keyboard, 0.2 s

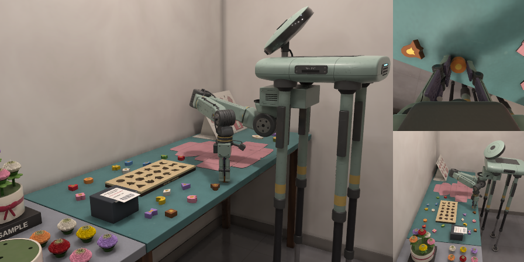R 109 505 1413, 0 100 0, 16 0 99, 34. Base. Camera 1331, 0 22 98, 100 2 0

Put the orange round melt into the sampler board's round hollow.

> r3 x5
